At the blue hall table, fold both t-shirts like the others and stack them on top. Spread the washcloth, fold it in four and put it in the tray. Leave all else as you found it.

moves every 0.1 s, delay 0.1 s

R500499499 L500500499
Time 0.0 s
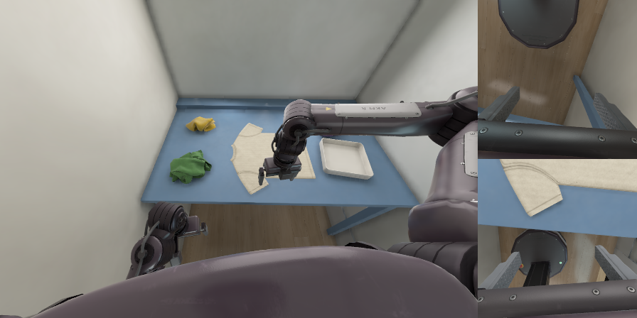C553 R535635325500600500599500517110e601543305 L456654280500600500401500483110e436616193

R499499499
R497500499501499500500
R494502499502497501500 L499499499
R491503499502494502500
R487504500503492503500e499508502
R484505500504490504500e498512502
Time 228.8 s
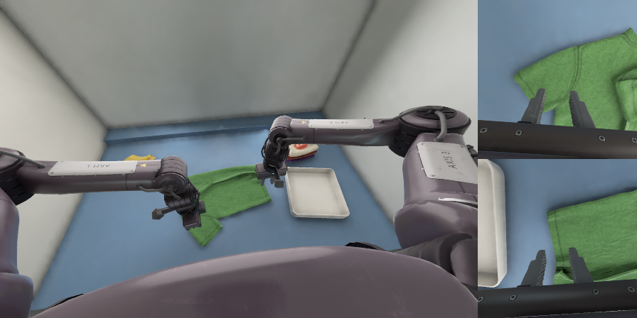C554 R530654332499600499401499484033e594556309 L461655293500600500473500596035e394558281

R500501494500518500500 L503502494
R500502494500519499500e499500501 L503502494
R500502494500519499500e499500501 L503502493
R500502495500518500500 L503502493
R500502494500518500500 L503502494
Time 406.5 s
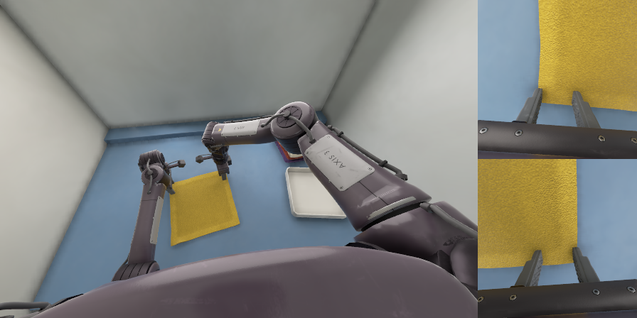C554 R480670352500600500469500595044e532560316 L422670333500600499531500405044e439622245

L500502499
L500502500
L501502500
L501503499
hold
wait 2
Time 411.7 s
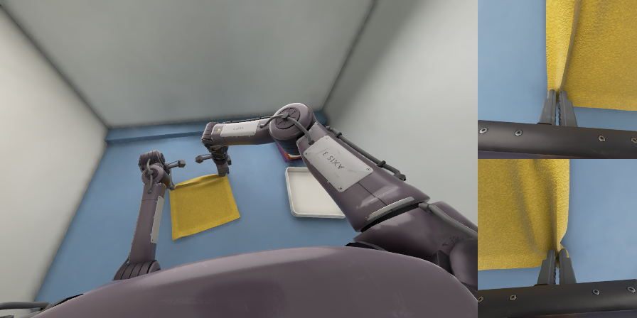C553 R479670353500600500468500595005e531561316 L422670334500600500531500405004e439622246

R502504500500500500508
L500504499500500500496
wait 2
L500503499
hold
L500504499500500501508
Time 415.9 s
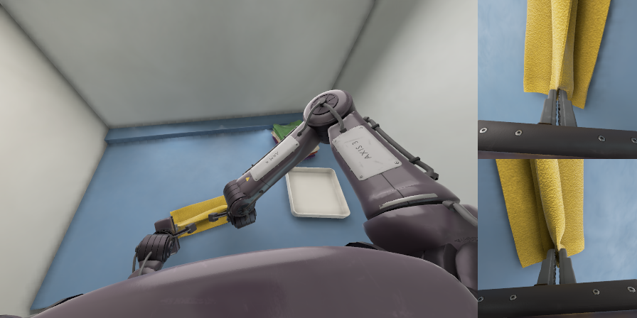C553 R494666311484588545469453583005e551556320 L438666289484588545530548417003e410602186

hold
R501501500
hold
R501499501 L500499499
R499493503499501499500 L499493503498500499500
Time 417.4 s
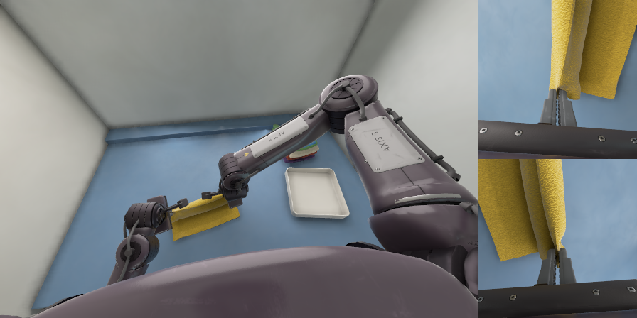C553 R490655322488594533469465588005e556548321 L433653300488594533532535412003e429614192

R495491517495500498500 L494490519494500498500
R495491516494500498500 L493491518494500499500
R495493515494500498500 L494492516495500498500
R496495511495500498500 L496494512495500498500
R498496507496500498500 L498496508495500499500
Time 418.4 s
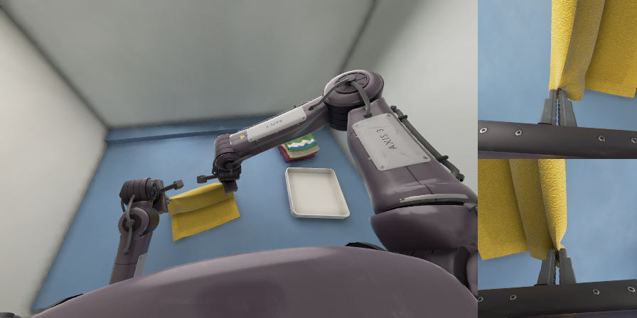C554 R487652329490595529468470590005e556546320 L430650309490595528533530410003e436622208

R505508486510500503500 L506510484510500504500
R504508487509500503500 L505510485509500503500
R505509487508500503500 L505510486508500502500
R505509487508500503500 L506510487508500502500
R505509488508500503500 L506510487509500503500
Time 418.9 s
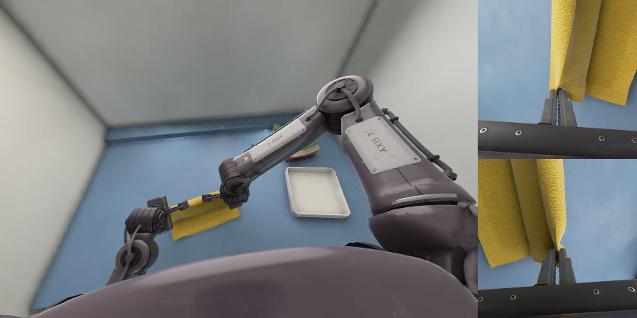C553 R490656322485588544470453583005e554548321 L433655301484589543530546417003e423612191

R504509488508500503500 L505510487508500503500e453474505
R504509488508500503500 L505511487507500503500
R505510488507500503500 L505511486507500503500
R506510488506500502500 L505511486506500503500
R506509488506500502500 L505511486505500502500
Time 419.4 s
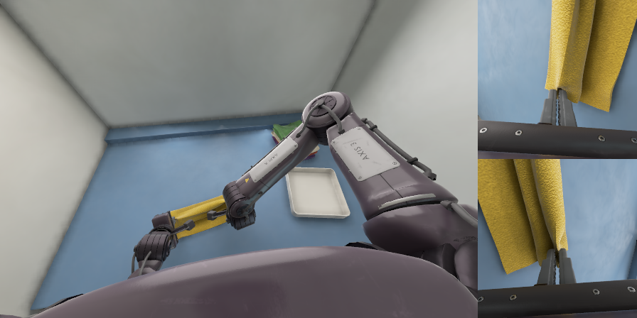C553 R492662316480581556473441576005e550557320 L435661294480581556528559424003e404601191

R505508489506500502500 L505511487505500502500
R503505493 L503506492
R501502497 L501502497501500501500
hold
hold
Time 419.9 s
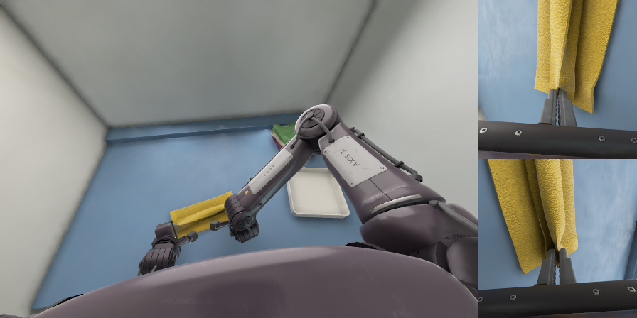C553 R493665313478577561474436572005e548563319 L437665290478577560526564428003e404600188

hold
L501499499
R500496503499500500500 L500495502499500499500
R499489508496500499500e503481502 L498488508496499498500
R497485511493500498500e506474504 L497484512493499498500
R496485513493499497500 L497483513493499498500
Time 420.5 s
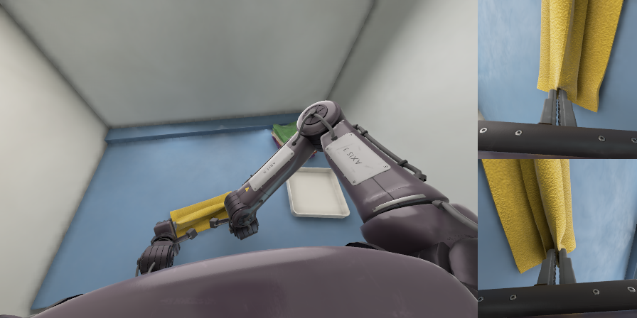C553 R492663315479578558474438574005e548560320 L436663292479579558527562426003e404600189

R496486513493499497500 L497484513493499497500
R496488513493499498500 L496486514493500497500
R495490514492499498500 L496489514493500497500
R495492516492499497500 L495491515493499497500
R495494518492500497500 L494493518492499498500
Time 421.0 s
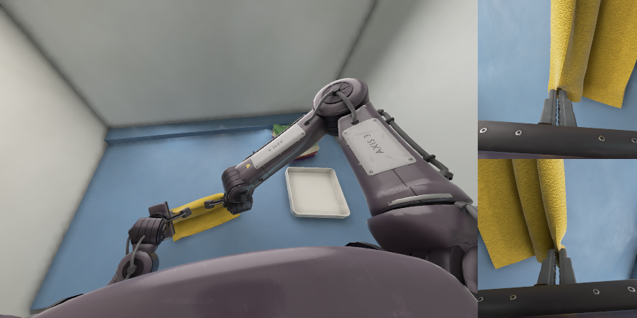C553 R490656322482587547470450581005e554549321 L433655300483587546531549419003e413607190

R494496521492500497500e500491500 L493495522492500497506
R492496523492500497500 L491496524492500497500
R492496523492500497500 L492496523492500497500
R492496521491500497500 L492495521492500497500
R493496518492500497500 L493496519492500497500
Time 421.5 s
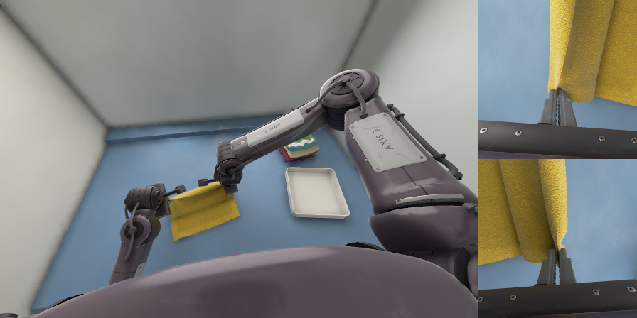C553 R485654334488594533467465588005e554545320 L429653311488594532534534412003e435621205

R495497513493500497500 L495497514492500498500
R498499507494500498500 L497498507494500498500
R501500498 L501500498
R505502488502500501500 L505502488502500501500
R508504482505500502500 L507505481505500502500
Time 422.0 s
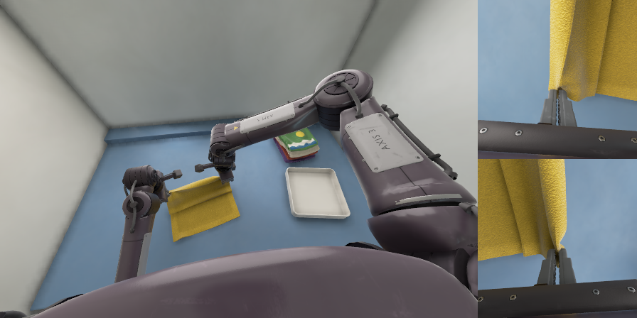C554 R483653339492597521465478591005e551546320 L427652317492597521535522409003e439624219

R509506478506500502500e505501500 L508507478506500502500
R508507479506500502500 L508508479506500502500
R507508482506500502500 L507509481506500503500
R507509483506500502500 L507509483506500503500
R506509483506500502500 L506510483507500502500
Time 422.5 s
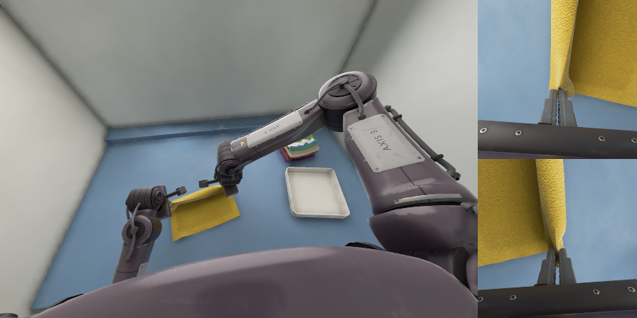C553 R487657330488594531466467588005e554547321 L430656307488594531534533412003e435620201

R506510484506500502500 L506511483506500502500
R506511485506500502500 L507512483506500502500e471482481
R505509489505500502500 L505510488e475486489
R502504494 L503505494502500500500e491494496
Le501500500
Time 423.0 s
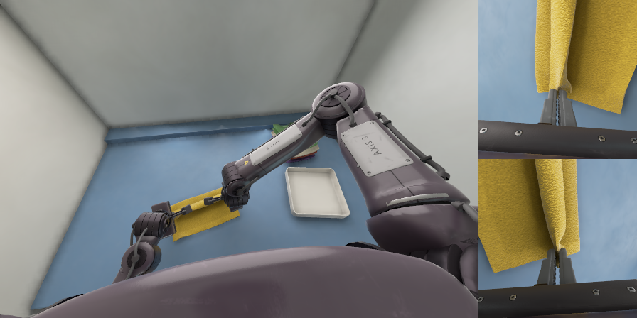C553 R490662322484590541468456584005e553552321 L433662299485590540533543416003e422611190

hold
hold
hold
R502500497494500498500 L501500498494500499500
R503501494488500496500 L501501496489500497500
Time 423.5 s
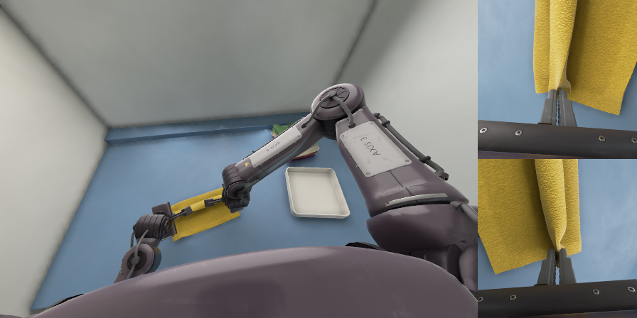C553 R490663322484590541468456584005e553552321 L433663299485590541533544416003e422610189

R504501493486501495500 L502501495487500495500
R504501493486501495500e498496500 L503501495486500495500
R503501493486500495500 L502501495486500496500
R503501493487500495500 L501501495487501496500
R502500495492500497500 L501500496492500497500
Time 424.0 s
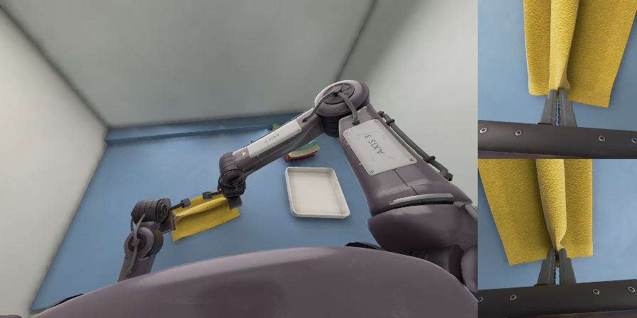C553 R491663318493598518466481592005e553551321 L434663297492598519535520409003e438618197

L501500498497500499500
hold
L500499499500500500500
hold
R500500499500500500528 L500499500500500500530
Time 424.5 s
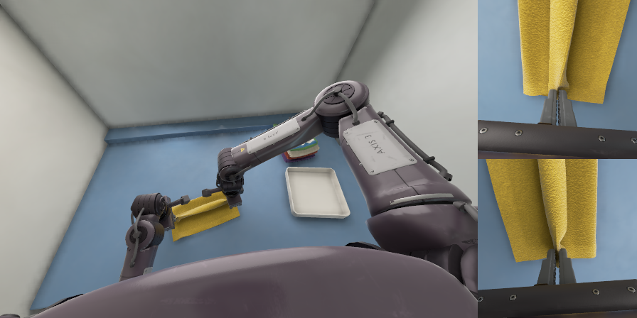C553 R491663317495599511465488593005e554551321 L434664296495599511535512407003e442620200

hold
hold
R501499499
hold
hold
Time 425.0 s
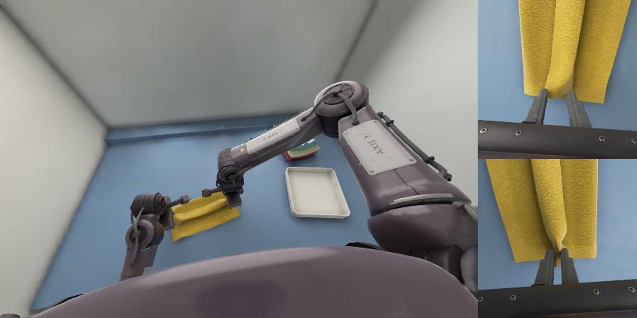C553 R491664317495599511465488593017e554551321 L434663296496599511535512407033e442620200

L501500499
hold
hold
hold
R501501497499500499500 L501500497499500499500
R503505492495499498500 L503504491495499498500
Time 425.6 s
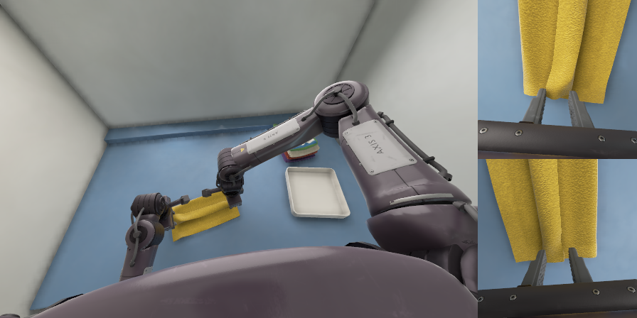C553 R491663317496599511465488593033e554551321 L434664296495599511535512407033e442620200

R504507487494499497500 L505507486494499498500
R505505485496500498500 L506505485496500498500
R505502484 L506502484498500499500
R506500485499500500500 L506500483499500500500
R507500484 L507499484499500500500
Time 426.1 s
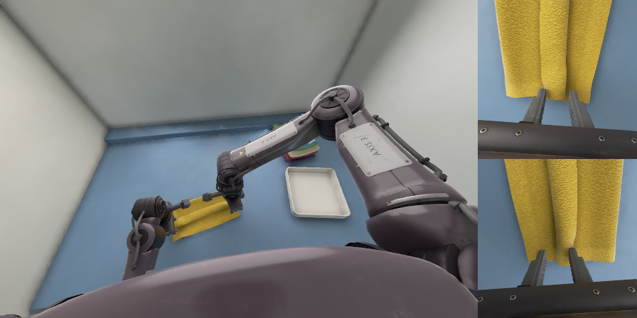C554 R493666311499600504464496593033e553553320 L437666290499600504536504407033e444619197

R507500484 L506500484
R507500484499500500500 L506500483
R506499483 L507499482
R506499482e499498500 L507498483
R505498486e497498499 L505498486
